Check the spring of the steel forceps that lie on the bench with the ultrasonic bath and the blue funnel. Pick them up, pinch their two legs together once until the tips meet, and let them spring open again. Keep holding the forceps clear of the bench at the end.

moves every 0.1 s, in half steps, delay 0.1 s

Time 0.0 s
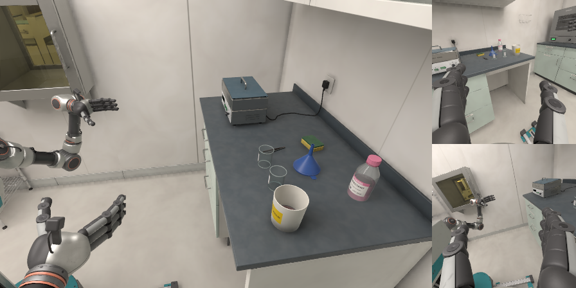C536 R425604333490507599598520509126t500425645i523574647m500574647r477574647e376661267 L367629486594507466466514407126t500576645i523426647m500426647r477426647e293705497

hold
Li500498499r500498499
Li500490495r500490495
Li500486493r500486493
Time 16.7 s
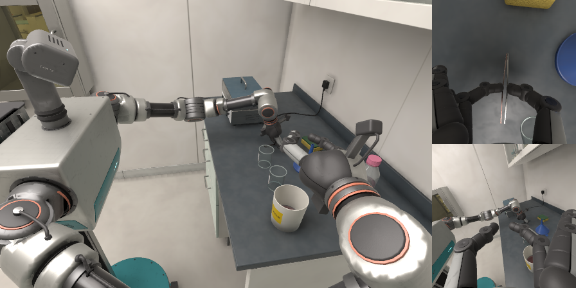C536 R537566342495507600598520503017t500481645i523600632m500517646r477600632e484624278 L566668480532593518536505407004t500514629i523403634m500492630r477404635e469629494

R499500503 L500496500m500503498
R500500514493498497500 L499482498t500497499i500504503m500505498r500499499
R500502531489496493500 L498466497499504498500i500506504r500501500
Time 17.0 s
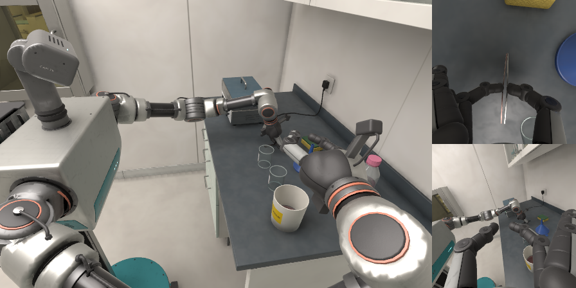C536 R537566343495508600598520503017t500481645i523600632m500517646r477600632e484623279 L566667480531593518536505407003t500514629i523403634m500492630r477404635e469629494

R502504548482494490500 L493448493492516491500i500507505m500504498r500502501
R503512562475492487500 L488434484483528484500t500496498i500507504m500504498r500501501
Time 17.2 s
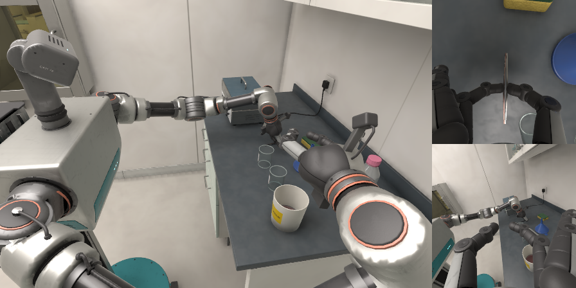C536 R537567345494511599598518504017t500481645i523600632m500517646r477600632e485621280 L566664480532593517535505406002t500513629i523406636m500494630r477406637e469628494

R499520571473490484500 L478428472479536478500i500507504m500505497r500500499
R499530571473488484500 L471426457478542472500i500507504r500499500e459526544
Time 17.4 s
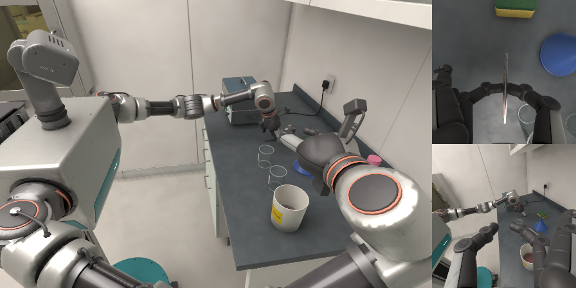C536 R537568352491521597599514506017t500481645i523600632m500517646r477600632e487617283 L565657478539592508525498403001t500513629i523410638m500494630r477410639e466628499

R500538568471488483500 L464434442478542469500t500495498i500507504m500506497r500501500e457538536
R502542564471488483500 L459446434480542468500i500507503r500506504
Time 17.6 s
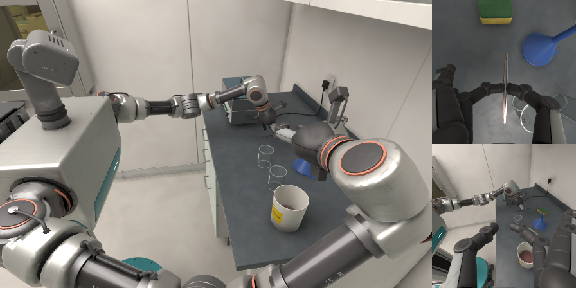C536 R537573362488534593599507510017t500481645i523600632m500517646r477600632e490612289 L561647471551586491505486401001t500513629i523415641m500494630r477409639e459633505

R501546563472486485500 L456456426479542466500t500495497i500506503m500507496r500507504
R499548562470484486500 L454464423480540463500r500507504
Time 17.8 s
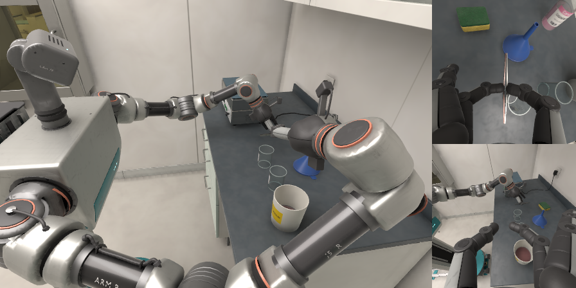C536 R537578369486545588599502515017t500481645i523600632m500517646r477600632e492609294 L556641463559578476488480403001t500512629i523419643m500493630r477412640e455637508

R498550560470484486500 L453474421480538461500
R498554558473484486500 L451482417482538459500r500504502
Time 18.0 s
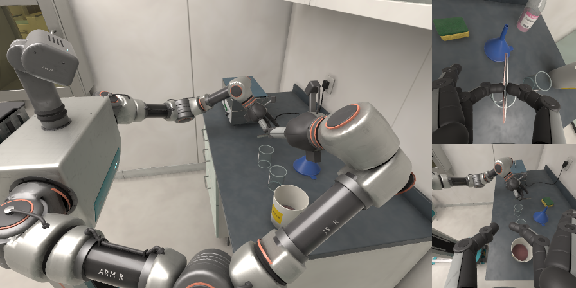C536 R537584375483555582598499521017t500481645i523600632m500517646r477600632e493606299 L551637454564567462470476408001t500512629i523421644m500493630r477416643e450643510

R499556555473484486500 L452490415482536457500e453572492
R496556554473482486500 L452496412481532455500e453578482
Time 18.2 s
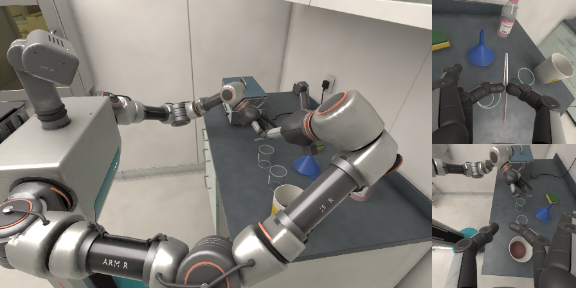C536 R537588380481562576596497526017t500481645i523600632m500517646r477600632e494605301 L547635447567557452458476412001t500512629i523421645m500493630r477417643e447646510

R495558553473480486500 L452500412482530452500i500501500r500502501e451580474
R494560551472480489500 L453506414482528452500e451580462
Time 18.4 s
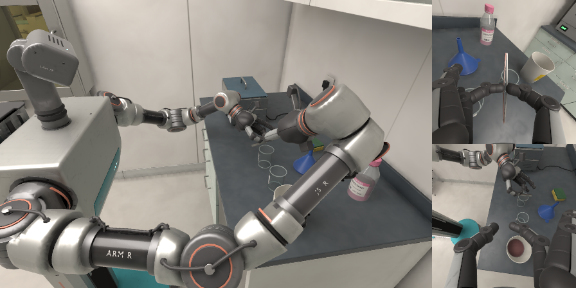C536 R537595386480571568594495533017t500481645i523600632m500517646r477600632e495603307 L542634437569542441444479420001t500512629i523422645m500493630r477419644e442654509

R492560547472480489500 L458510420484524456500e453578454
R491564546473480491500 L461514430486520459500e457574446
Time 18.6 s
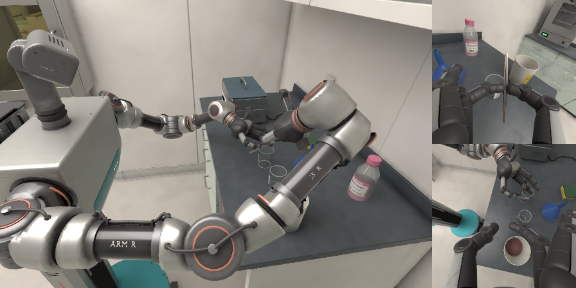C536 R536602392478578558591495541017t500481645i523600632m500517646r477600632e495601313 L536634428568526432433485428001t500512629i523422645m500493630r477420644e437662505

R492560540476482491500 L469514442488516465500e463566448
R491554534479484492500 L475514452489510471500e468554449
